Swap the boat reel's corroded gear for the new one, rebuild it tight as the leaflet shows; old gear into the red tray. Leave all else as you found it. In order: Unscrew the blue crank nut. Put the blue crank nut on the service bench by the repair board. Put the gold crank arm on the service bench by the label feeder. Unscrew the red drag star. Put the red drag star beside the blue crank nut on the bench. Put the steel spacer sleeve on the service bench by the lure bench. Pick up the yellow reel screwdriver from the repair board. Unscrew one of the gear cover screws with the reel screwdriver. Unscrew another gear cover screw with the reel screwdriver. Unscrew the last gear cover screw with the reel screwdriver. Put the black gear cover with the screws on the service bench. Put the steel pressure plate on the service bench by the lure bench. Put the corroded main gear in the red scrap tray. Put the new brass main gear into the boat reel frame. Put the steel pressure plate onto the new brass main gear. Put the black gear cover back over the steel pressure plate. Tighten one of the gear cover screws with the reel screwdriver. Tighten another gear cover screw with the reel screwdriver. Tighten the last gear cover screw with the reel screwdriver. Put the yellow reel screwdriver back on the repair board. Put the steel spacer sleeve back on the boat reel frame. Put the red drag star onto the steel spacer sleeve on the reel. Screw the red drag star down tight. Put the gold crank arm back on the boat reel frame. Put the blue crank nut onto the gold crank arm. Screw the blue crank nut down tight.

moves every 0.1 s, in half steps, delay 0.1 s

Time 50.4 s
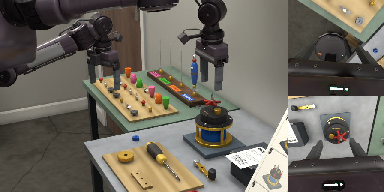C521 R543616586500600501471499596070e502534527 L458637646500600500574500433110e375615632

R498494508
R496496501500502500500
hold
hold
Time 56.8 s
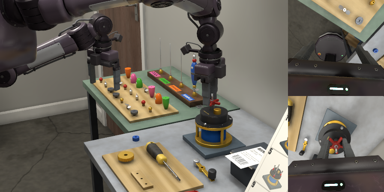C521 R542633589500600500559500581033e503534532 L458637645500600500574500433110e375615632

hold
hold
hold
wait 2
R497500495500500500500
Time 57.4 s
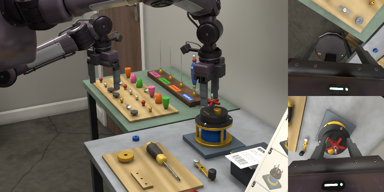C521 R542633589500600500559500581063e503534532 L458637645500600500574500433110e375615632

hold
R498498498500508500500
R503496496500548500500
R507496493500592500500
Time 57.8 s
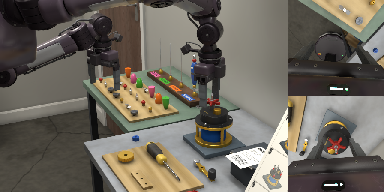C521 R542633589500600500564500577068e503535532 L458637645500600500574500433110e375615632

R505498493500612500500
R501498496500614500500e502508502
R498498500500614498500
R496496501500614498500
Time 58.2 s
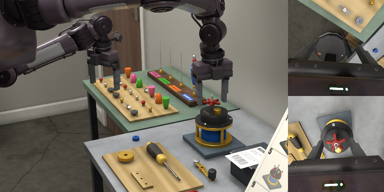C521 R544633588500600500599500515068e503537531 L458637645500600500574500433110e375615632

R496498499500614500500
R498498500500614500500
R496498497500614500500
R496498499500614500500e501504504
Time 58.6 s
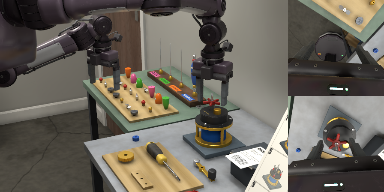C521 R544633588500600500568500426068e503541530 L458637645500600500574500433110e375615632

R496498499500614500500
R496496501500614500500
R496498499500614500500
R498498500500614500500e501498506
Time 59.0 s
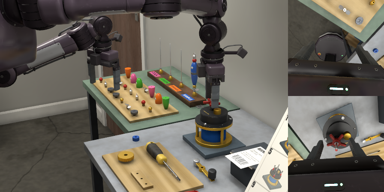C521 R543633588499600500499500400068e503542530 L458637645500600500574500433110e375615632

R498498500500614500500
R498494502500616500500
R496498499500616500500e501498506
R496498499498614500500
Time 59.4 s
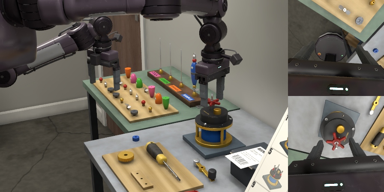C521 R544633588500600501416500446068e503542529 L458637645500600500574500433110e375615632

R496496501500614500500
R496498499500614500500e500500508
R498498498500614500500
R498496500500614500500e501500504
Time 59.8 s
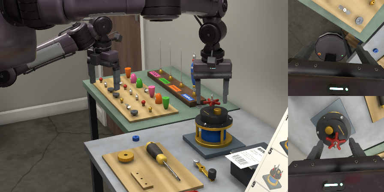C521 R544632588500600500404500529068e503542529 L458637645500600500574500433110e375615632

R496498499500614500500
R498496502500614500500e501496506
R504498499500616500500
R510496500500606500460
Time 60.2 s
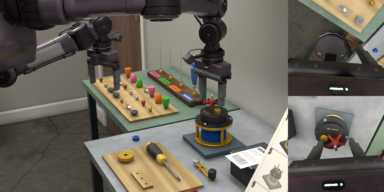C521 R544633588500600500451500587068e503542529 L458637645500600500574500433110e375615632

R506498499500566500460
R500498500500522500460
R498498500500502500460
R496498499500500500460
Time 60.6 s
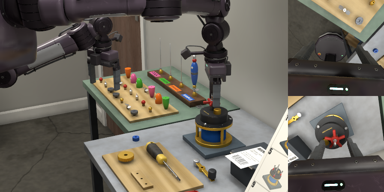C521 R546632588500600500500500600051e504543530 L458637645500600500574500433110e375615632

R496498499500500500463
R495498503500490498500
R495498505500450498500e502492513
R496498499500500500500 Le504498501
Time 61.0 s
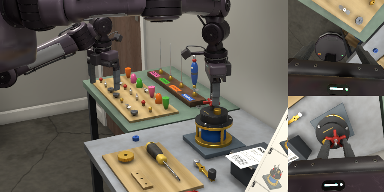C521 R546632588500600500492500600033e504543531 L458637645500600500574500433110e375614632

hold
hold
hold
hold
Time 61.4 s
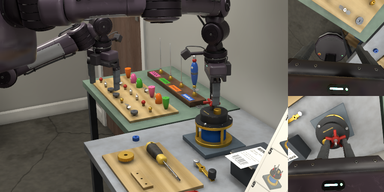C521 R546632587500600500497500600033e503544530 L458637645500600500574500433110e375615632

hold
Le506500491
Le506500481
Le507500475
L496498499500500500500
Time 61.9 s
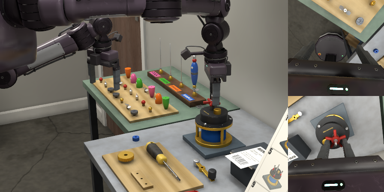C521 R546632587500600500497500600033e503544530 L458637646500600500574501433110e375616631

hold
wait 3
L504498519507498493460
L511496537515498485460
L513492549520496479460
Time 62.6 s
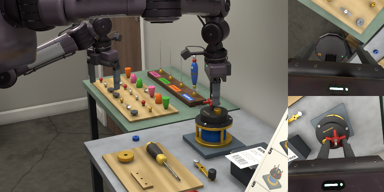C521 R546632587500600500497500600033e503544530 L458637648501600503575501434110e374616632

L514488554523496478500
L516484556523496478460
L516482556523498478460
L512480553525498476472
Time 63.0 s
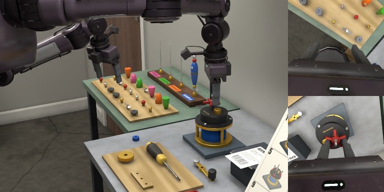C521 R546632587500600500497500600033e503544530 L462635659516597519577500436077e369616639

L510478553525498476500
L509476547520500479500
L507478538518500483500
L502486523
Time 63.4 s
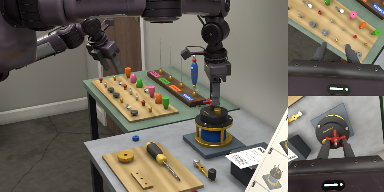C521 R546632587500600500497500600033e503544530 L465630670532588535577498436049e363615648

L498494508503500496500
L498498500
hold
hold
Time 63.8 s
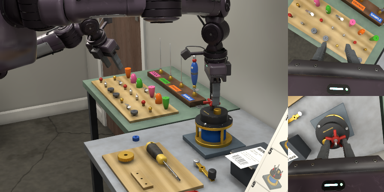C521 R546632587500600500497500600033e503544530 L466629673535585539577497436049e362614650

hold
L494498499
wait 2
L496498501
hold
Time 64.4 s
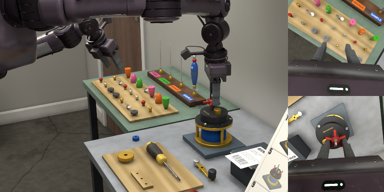C521 R546632587500600500497500600033e503544530 L466629673535585539577497436049e361614650

L496498499
R495498503500474500500e502490513
R497498507500430500500
R494498509500398500500e502486519
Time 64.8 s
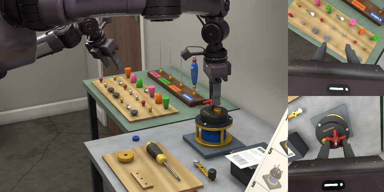C521 R546632588500600500473500596033e504542531 L465628673535585539577497436049e361614650

R494498509500388500500e501484515
R492498509500386500500e501486515
R491498506500388500500
R491498506500388500500
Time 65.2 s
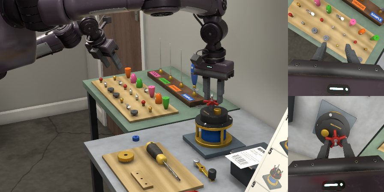C521 R545632589500600500415500553033e504540532 L465628673535585539577497436049e361614650

R489498504500388500500
R489498502500386500500
R490498500500386500500
R490498500500386500500
